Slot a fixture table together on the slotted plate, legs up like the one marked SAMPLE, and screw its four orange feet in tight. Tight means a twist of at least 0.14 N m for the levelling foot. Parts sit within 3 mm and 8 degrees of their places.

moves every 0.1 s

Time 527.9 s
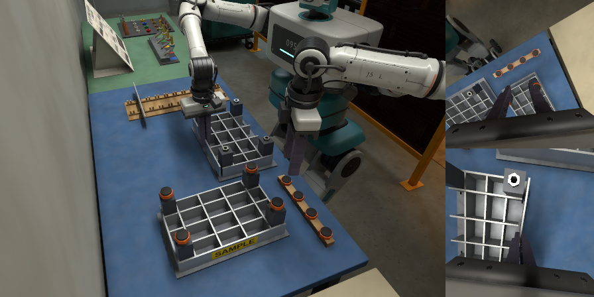C540 R491666446500600500407500464004e480576517 L547629382500600501502501400048e620569366

R501499501
R503500502
R503501501
R502501501
R501502501
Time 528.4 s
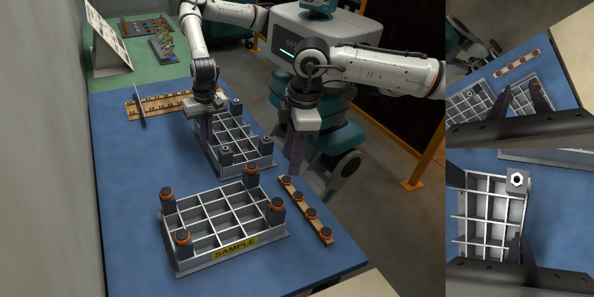C540 R492666447500600500407500464004e480576517 L547629382500600501502501400048e620569366

R500503500
R500504500
R500504500
R500505500
hold
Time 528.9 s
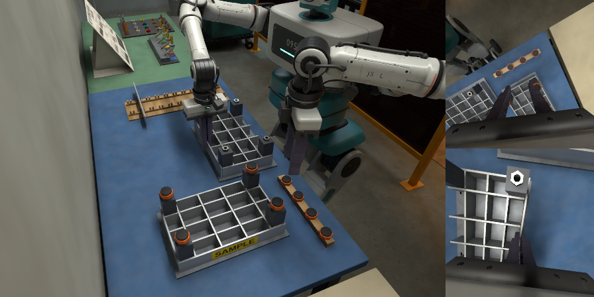C540 R492667447500600500407500464004e479577517 L547629382500600501502501400048e620569366

hold
R501500500
R501496501
R501495500
R501497500
R501501500
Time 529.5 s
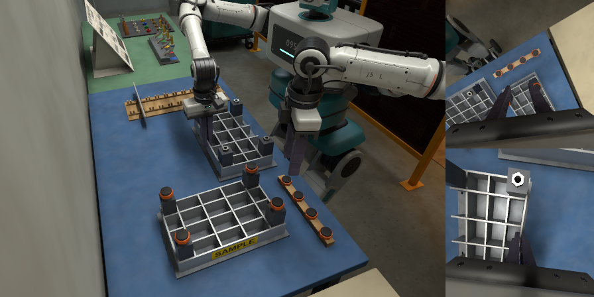C540 R492667447500600500407500464004e480577517 L547629382500600501502501400048e620569366

R500504500
R500504500
R500504500
R500502500499500500500
hold
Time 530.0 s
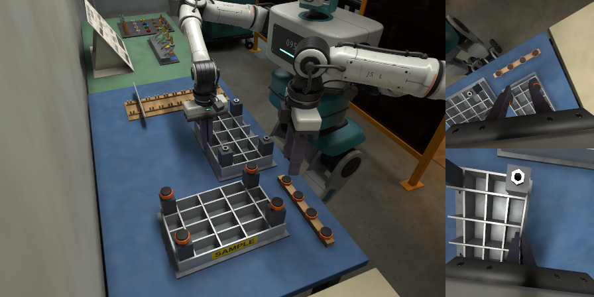C540 R492669447499600500407500464004e479578517 L547629382500600501502501400048e620569366

hold
R500502500500500500520
hold
hold
hold
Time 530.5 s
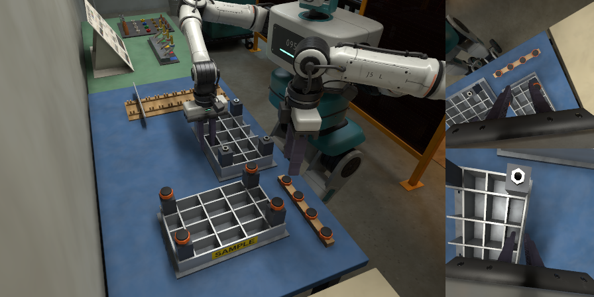C540 R492669447499600501407500464024e479578517 L547629382500600501502501400048e620569366

hold
hold
R500491500
R499477501
R490471510
R477476523
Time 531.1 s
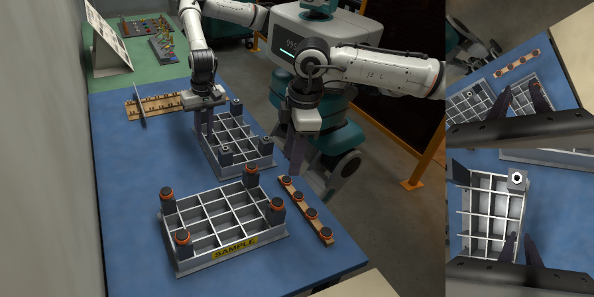C540 R489660450499600500407499464024e479574520 L547629382500600501502501400048e620569366

R467485532e493493537
R463494536e494496538
R462498537
R462499536
R462499536
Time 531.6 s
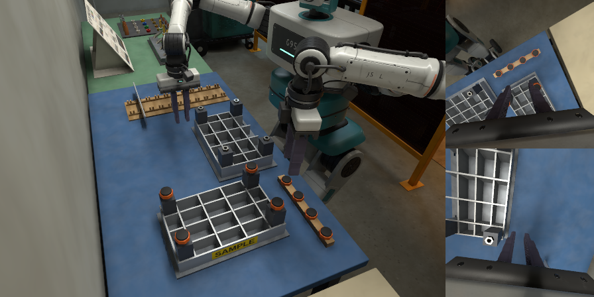C540 R471657467500600500407500464024e476573541 L547629382500600501502501400048e620569366

R461500537
R461500537
R462499537
R462499537e503503524
R462499536e503504520
